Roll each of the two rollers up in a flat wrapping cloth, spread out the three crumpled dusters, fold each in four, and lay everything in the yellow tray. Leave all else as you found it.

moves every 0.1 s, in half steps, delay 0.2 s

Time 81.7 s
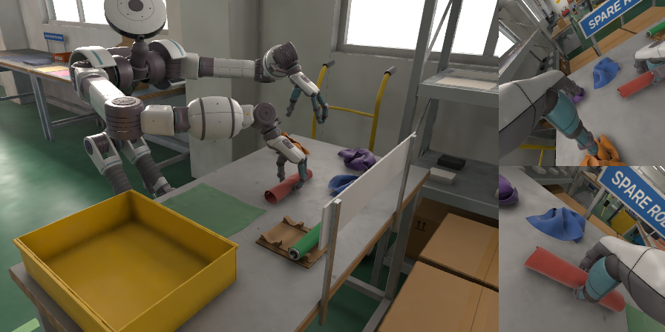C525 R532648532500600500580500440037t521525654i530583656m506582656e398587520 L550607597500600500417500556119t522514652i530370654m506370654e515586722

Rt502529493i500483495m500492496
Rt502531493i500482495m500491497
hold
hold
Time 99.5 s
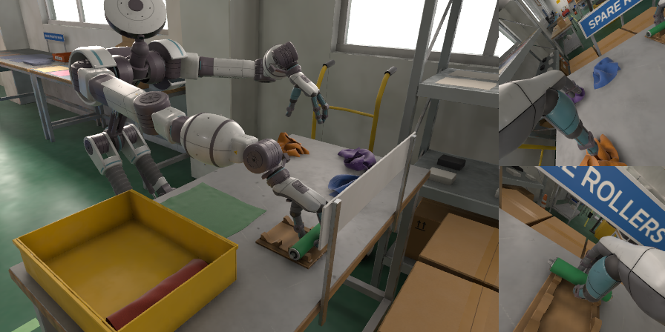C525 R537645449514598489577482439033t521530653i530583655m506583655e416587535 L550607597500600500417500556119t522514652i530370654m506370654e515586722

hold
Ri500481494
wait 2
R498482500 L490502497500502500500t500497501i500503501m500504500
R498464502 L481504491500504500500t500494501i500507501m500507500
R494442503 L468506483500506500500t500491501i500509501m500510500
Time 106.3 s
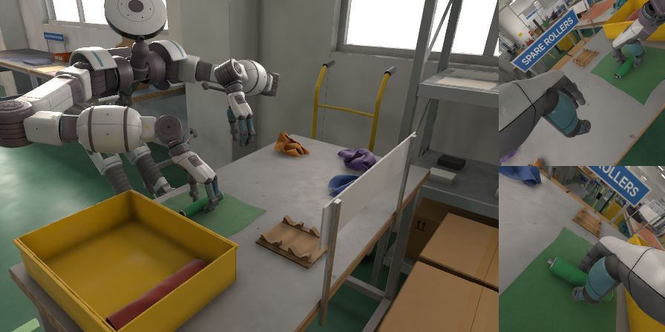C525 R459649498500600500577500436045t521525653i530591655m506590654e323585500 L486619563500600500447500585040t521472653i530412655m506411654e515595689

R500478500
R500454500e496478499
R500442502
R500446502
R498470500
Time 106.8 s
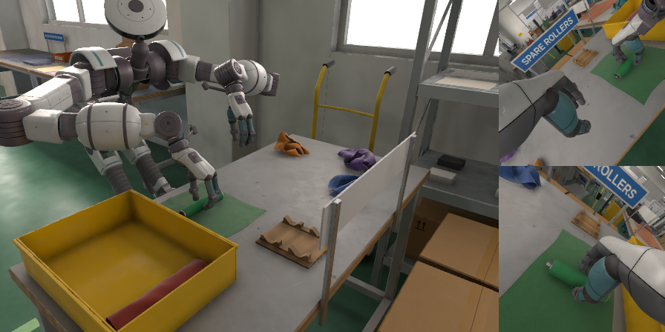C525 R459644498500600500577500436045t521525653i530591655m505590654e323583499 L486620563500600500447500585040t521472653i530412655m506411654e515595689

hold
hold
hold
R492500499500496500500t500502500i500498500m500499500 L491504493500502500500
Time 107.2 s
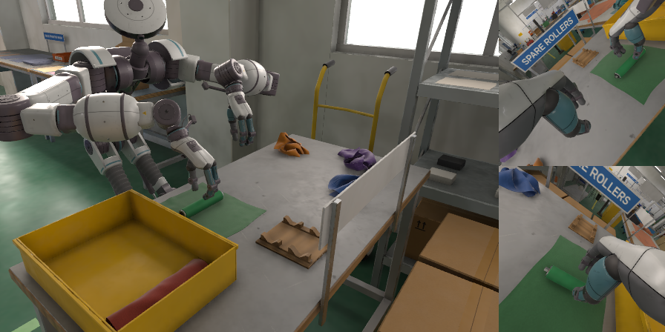C525 R458637498500600500577500436045t521525653i530591655m505590654e322581499 L486619563500600500447500585040t521472653i530412655m506411654e515594689

R482498498500492500500t500503500i500497500 L482508483500504500500
R471498494500490500500t500508499i500494499m500498500 L472514472500504500500
R463498491500488498500t500501500i500499500m501500500 L464516465500504500500
R457498490500484500500m500499500 L455520460500506500500e490506452
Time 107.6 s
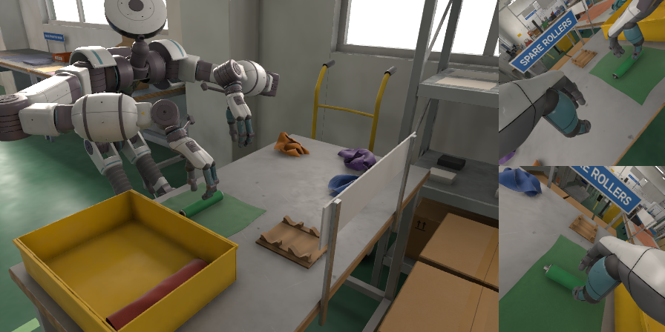C525 R457637498500600500579500438042t522527653i530589655m505590654e320581500 L484620561500600500448500586040t521472653i530412655m506411654e514595687

R453498490500482500500 L453522457500506500500
R453496490500482500500 L454520455500506500500
R453496491502482500500 L454520455500508500500
R452498493502482500500e448492513 L453522457500508500500
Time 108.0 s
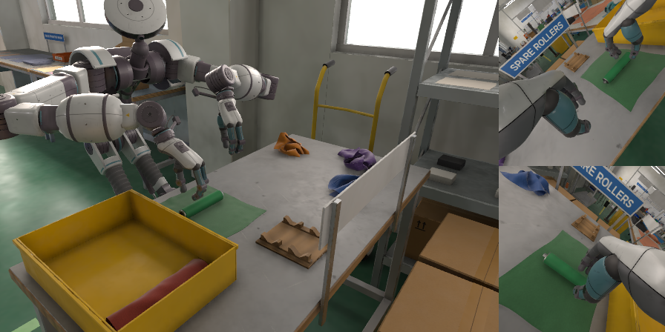C525 R448637495500600499585500447039t521529653i530588655m506589654e310580501 L476624553500600500451500587040t521472653i530412655m506411654e513597677

R452502495502482500500e445492515 L453524457500506500500
R453506502500482500500e447492515 L455526458
R455512508500482500500 L455528460498502500500
R456518512502484500500 L455534461e480516455
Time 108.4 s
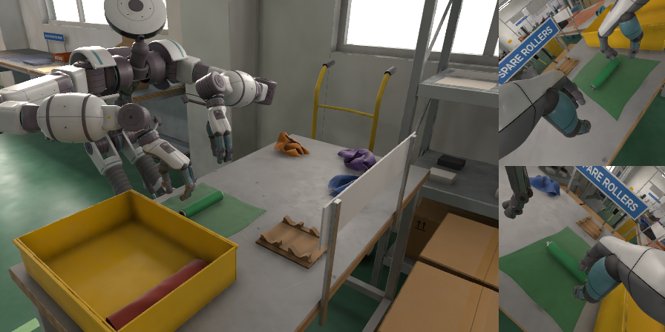C525 R439636494500600500591500459039t521528653i530588655m506588654e299579503 L467629544500600501456499590040t521472653i530412655m506411654e509600666

R460518515502486500500 L459532462e478512457
R466526515502488500500 L460540464e477518461
R472534512500488500500 L466546469
R483538506 L476548481
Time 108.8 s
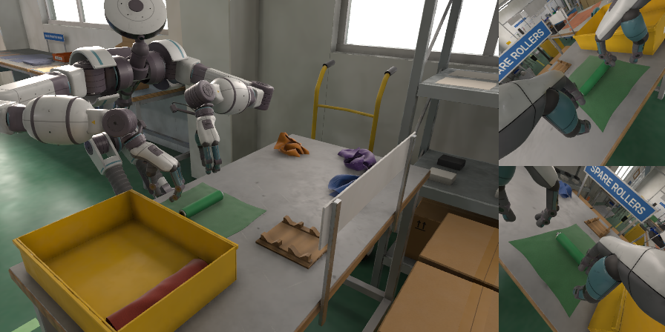C525 R429639496500600500595500470039t521528653i530588655m506588654e289579507 L457635535500600500456500590040t521472653i530412655m506411654e505603656

R494534503 L489544490
R498524502 L498536498
R500516502 L500524500
R500508500 L500512502
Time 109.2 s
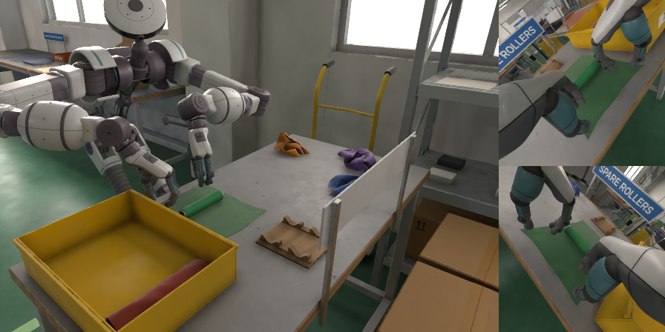C525 R425646497500600500597500475039t521528653i530588655m506588654e286580508 L452645530500600500456500590040t521472653i530412655m506411654e501608652

hold
L500500500
hold
R500500500
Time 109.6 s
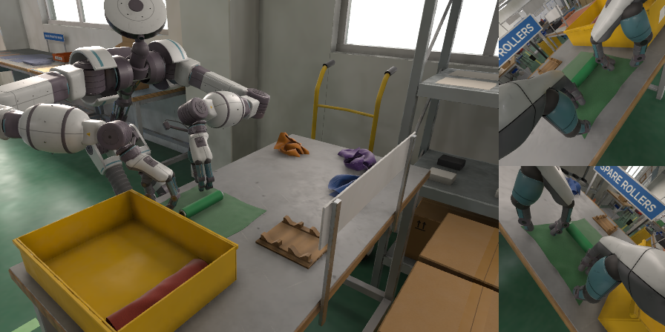C525 R425649498500600500597500475039t521528653i530588655m506588654e286580508 L452648530500600500456500590040t521472653i530412655m506411654e501610652

R500502500 L500504500
R500506500 L500506500
R502508498 L500510498
R502510498 L502512498502500500500
R500508500 L502512500
R500506500 L500506500
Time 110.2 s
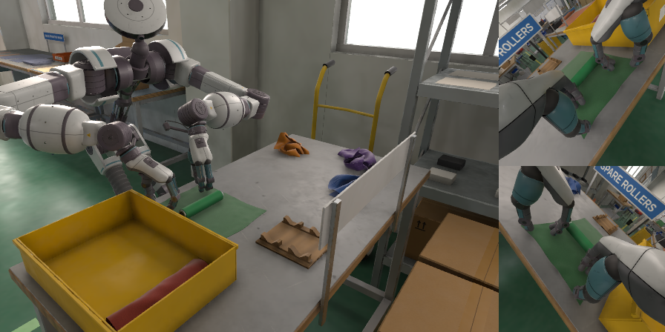C525 R425650498500600500597500475039t521528653i530588655m506588654e286581508 L452649530500600500456500590040t521472653i530412655m506411654e501611652

Rt500499500i500501500 L500506500
hold
R500506500502500502500
hold
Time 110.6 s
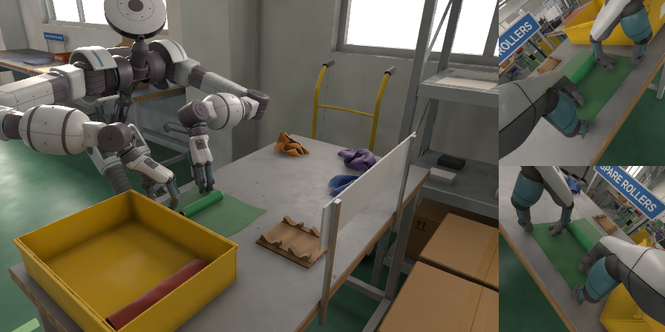C525 R426650497501600500597499475039t521528653i530587655m506588654e286581508 L452650530500600500456500590040t521472653i530412655m506411654e500611652

Ri500501500
Rt500501500i500499500m500499500 Lt500498500i500502500m500502500
R502506500t500505500i500496500m500496500 L500506498t500495500i500505500m500505500
R504506499m500496500 L503506496t500495500e500496498
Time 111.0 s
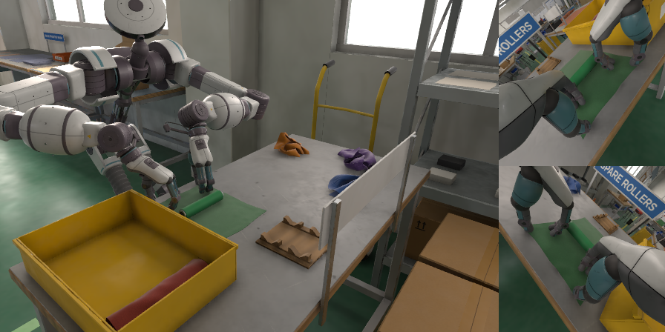C525 R426650497500600500597500475040t521528653i530588654m506588654e286581508 L452650530500600500456500590040t521472653i530412655m506412654e500611652

R504506499t500504500i500495500m500496500 L503506494t500495500i500505500m500505500e500494498
R504506499t500504500i500495500m500496500 L503506494t500496500i500505500m500505500
R504506499i500495500m500496500 L503506494t500496500i500505500m500505500
R504506499t500504500i500495500m500496500 L503506494t500496500i500506500m500505500
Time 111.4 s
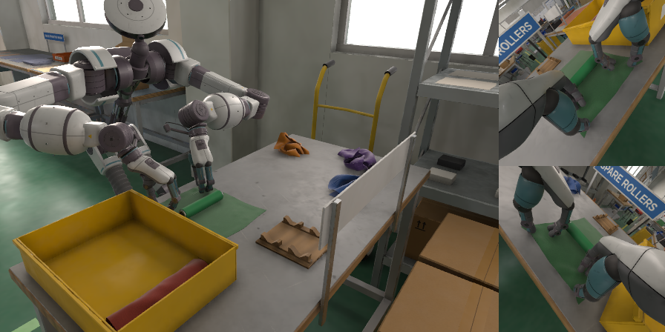C525 R426650497500600500597500475030t522533653i530583655m506583654e287581507 L453650529500600500456500590029t521467653i530417655m506417654e500610652

R504506499t500504500i500495500m500496500 L503506494t500495500i500506500m500505500
R504506499t500504500i500495500m500496500 L503506496t500495500i500506500m500505500
R502506498t500504500i500495500m500496500 L503506496t500495500i500507500m500505500
R502506498t500504500i500495500m500495500 L503506496t500495500i500507500m500505500
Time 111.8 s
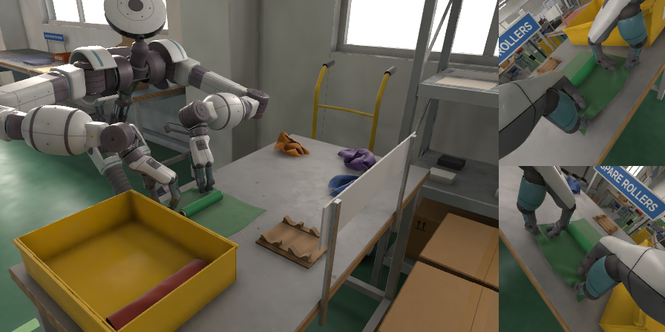C525 R428650497500600500597500475020t522537653i530578655m506578654e288581507 L453650528500600500456500590018t521462653i530423655m506424655e500610651

R505506497t500504500i500494500m500495500 L503506496t500495500i500508499m500505500
R505508497t500504500i500494500m500495500 L503506494t500495500i500508499m500505500
Rt499504500i500494499m500495500 L503506494t500495500i500508499m500505500
R502508498t499504500i500493499m500495500 L503506494t500495500i500507500m500505500
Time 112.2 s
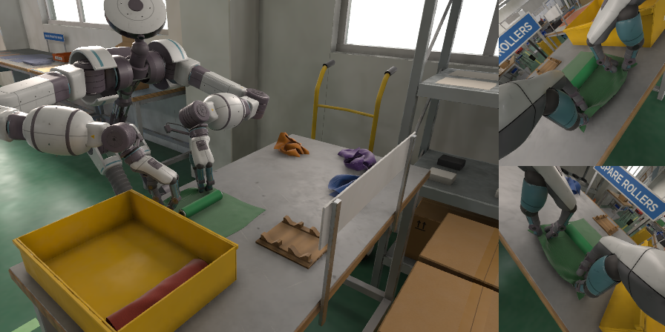C525 R429650497500600500597500475010t522542653i530572655m506572654e289581507 L454650527500600500456500590005t521456653i530430655m506430655e500610651

R504508499t500504500i500494500m500495500 L503506496t500495500i500507499m500505500
R505506497t500505500i500495500m500495500 L503506496t500494500m500505500
R505506497t500505500i500494499m500495500 L505506495t501492498i500507498m500502499
Rt500505500m500495500 L505508495t502480493i499515495m500506497
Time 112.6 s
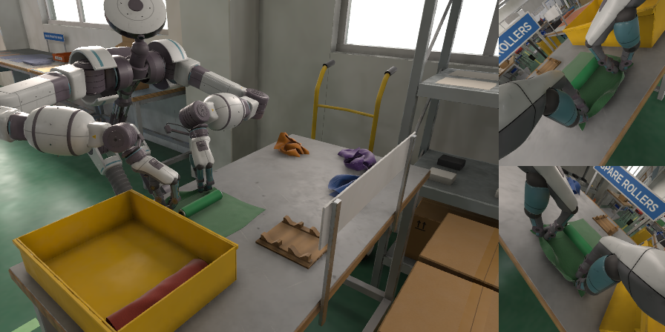C525 R430650497500600500597500475000t521546653i530565655m506566655e290581506 L454650526500600500456499590000t521453654i530435656m506437655e500610650

R502508498t500507499 Lt503469487i498521491m501509495
Rt501513496i500492497m501496498 L502506498t504466486i498523490m501510495
Rt502524491i499485494m501492496
R500508500t504532486i498479491m501489494
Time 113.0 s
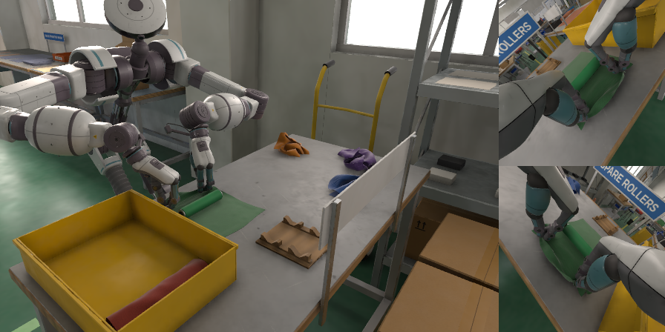C525 R430650496500600500597500475000t521548654i530562655m505562655e291582506 L454650526500600501456499590000t521452654i531438655m506438654e499610650

hold
hold
hold
hold
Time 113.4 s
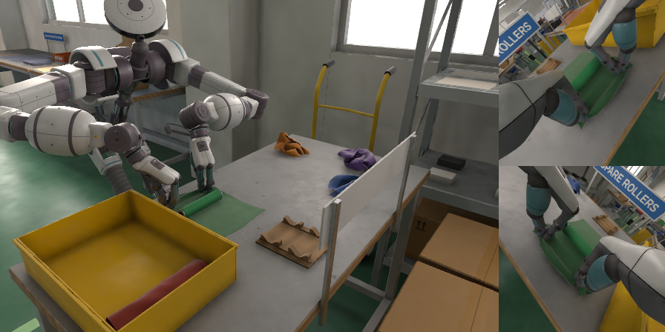C525 R430650496500600500597500475000t520551653i531560654m505561654e291582506 L454650526500600501456499590000t520451654i529438655m506439654e499610650

R500502498 L502502500
R500496498 L504496499
R501488496 L504488499
R501482494 L506480499
R503476492 L506474499498500500500
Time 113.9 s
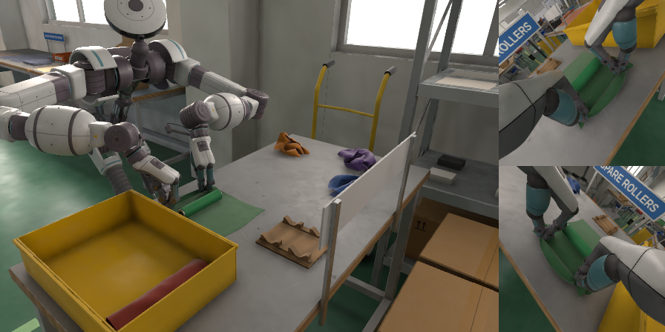C525 R430649496500600500597501475000t520551653i531560654m506558653e291581506 L455649525500600501456499590000t520451654i529439654m506439654e499610650

R505476493 L509474495
R510476489500500498500 L511476493e505480497
R510478487 L513478492
R510480487 L513482494
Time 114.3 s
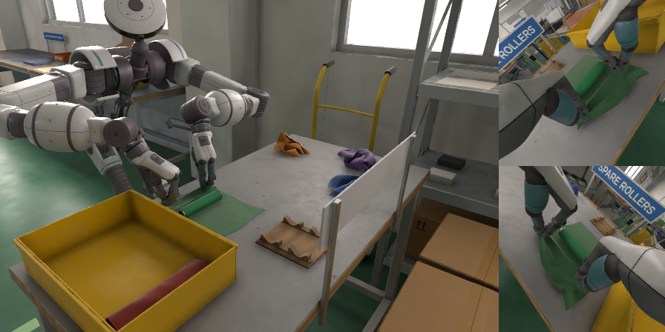C525 R431645495500600500597500475000t520552653i531560654m506557652e291581506 L456644525500600500456500590000t520451654i529440654m506438654e500608650

R507484491t501500500i499504500m500507502 L511484493
R505490493 L509488495
R505494495 L506492497
Rt501508498i499495498m500501500
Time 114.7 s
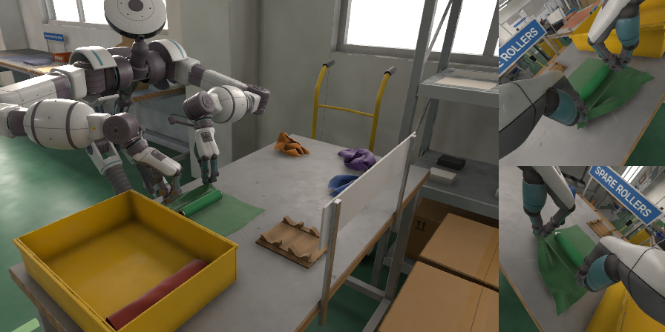C525 R433641492500600500597500475000t521551653i531564655m506560653e293580505 L459641523500600500456500590000t520451654i529440654m506438654e501605649

Rt501507498
Rt501502499i500498499m500501500
Rt501500499m500501500
Rt501501499m501500500
Rt501503499m500499500
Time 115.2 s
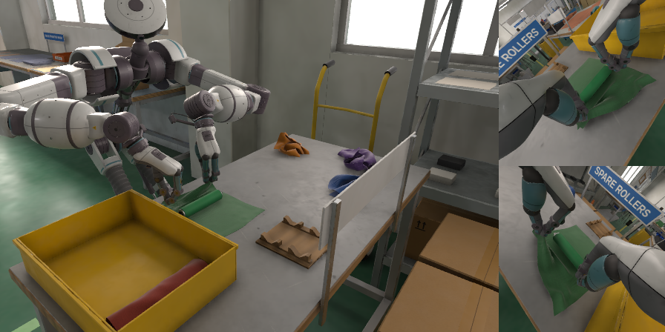C525 R434640492500600500597500475000t520552653i530565655m506563654e294580505 L460640523500600500456500590000t520451654i529440654m506438654e501604649

hold
R498500502500498500500t501495501i500506501m499507501
Rt501480501i500513501m500517501
R497502504500496500500t501476501i500524501m500528501
R497504506500494500500t500477500i500523500m500520500
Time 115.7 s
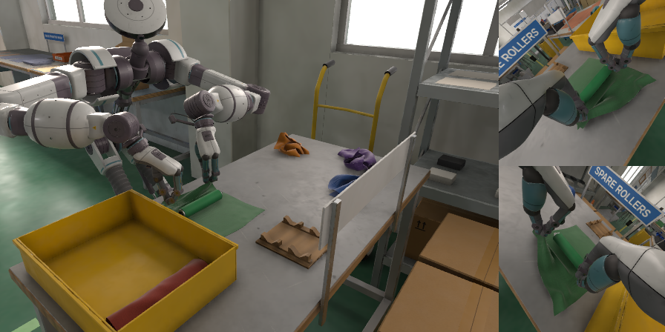C525 R433640492500600500597500475000t520551653i531566655m506565654e293580505 L459640523500600500456500590000t520451654i529440654m506438654e501604649

R497504508500494500500m500513499
R497504508500494500500i499506499
R497504508500494500500
R497506508500494500500
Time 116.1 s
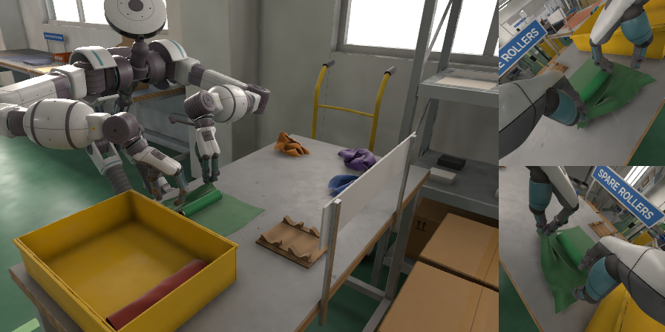C525 R433641493500600500598500479047t521524653i531592655m505591655e293580505 L459640523500600500456500590000t520451654i529440654m506438654e501604649

R497506510500494500500
R497504510500494500500
R495504507500492500500
R495504507500492500500
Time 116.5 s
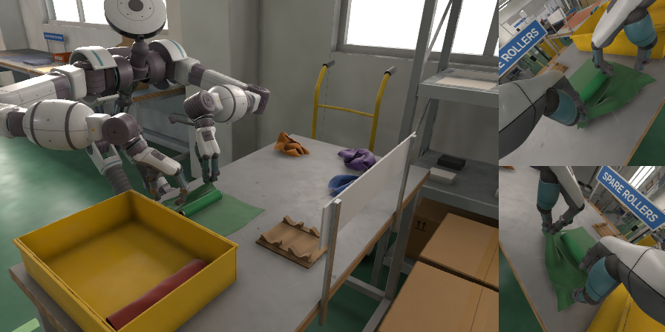C525 R432642495500600500599500483051t521522653i530594655m506594654e292580506 L459640523500600500456500590000t520451654i529440654m506438654e501604649

R497504508500494502500
R497504508500494502500
R497504508500494500500
R497504508500494500500
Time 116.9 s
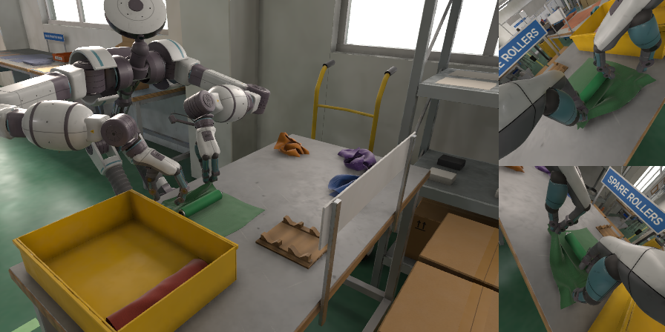C525 R431643496500600500599500488051t521522653i530594654m506594654e291581506 L459640523500600500456500590000t520451654i529440654m506438654e501604649

R497504508500494500500
R497504506
R497502504502498500500
R498502502502498500500
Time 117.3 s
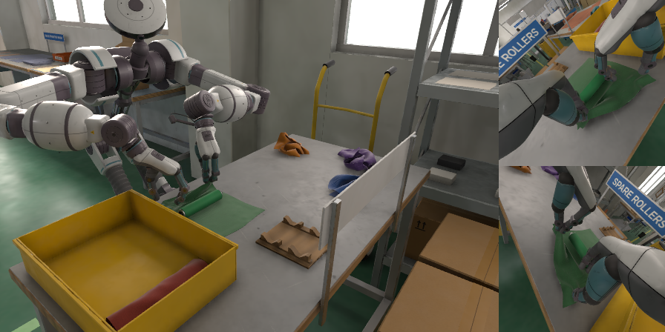C525 R431643498500600500600500493051t521522653i530594654m506594654e291581506 L459640523500600500456500590000t520451654i529440654m506438654e501604649

R500500500500498500500
R500500500e498492500
hold
hold
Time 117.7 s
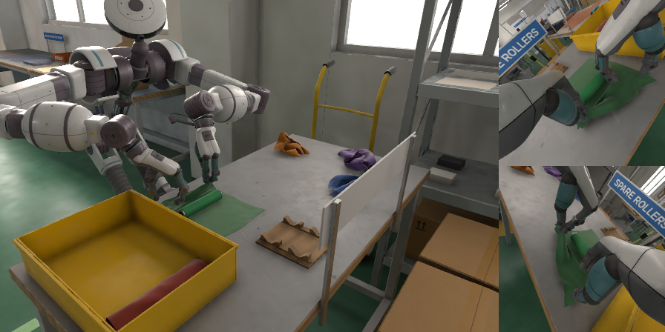C525 R430644498500600500600500494051t521522653i530594654m506594654e291581506 L459640523500600500456500590000t520451654i529440654m506438654e501604649

R500506500
R500512500
R500518500
R500522500
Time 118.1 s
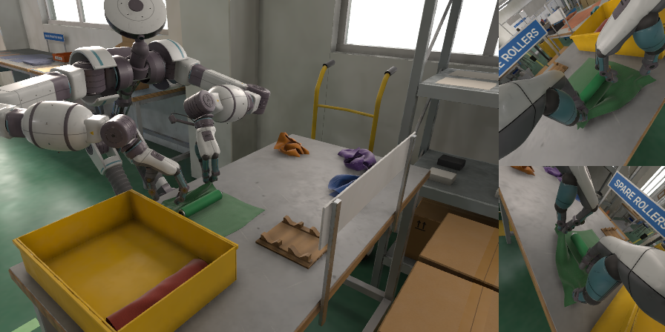C525 R430644498500600500600500494051t521522653i530594654m506594654e291580506 L459640523500600500456500590000t520451654i529440654m506438654e501604649

R500524500
R500522500
R500514500
R500510500
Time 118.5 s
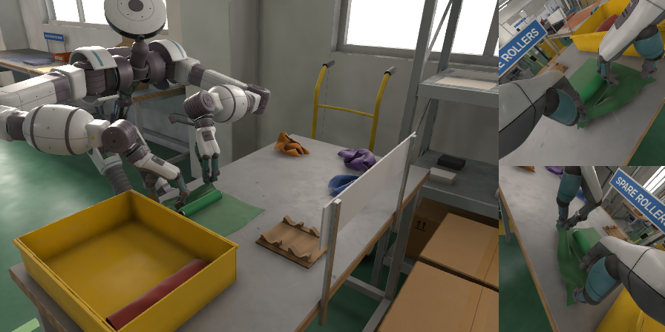C525 R430648498500600500600500494051t521522653i530594654m506594654e291581506 L459640523500600500456500590000t520451654i529440654m506438654e501604649

hold
Rt501500500
hold
hold
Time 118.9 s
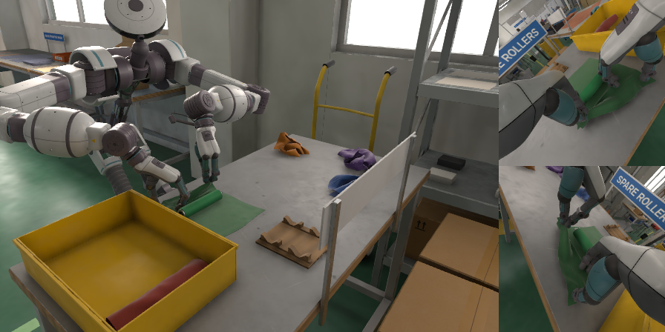C525 R430650498500600500600500494051t521522653i530593654m506594654e291582506 L459640523500600500456500590000t520451654i529440654m506438654e501604649

R502504500t501503500i500499500m500499500
R504504501t500506500i500496500m500495500
R504506501i500496500
R504506501t500505500i500496500m500495500
R504506499t500504500i500496500m500495500
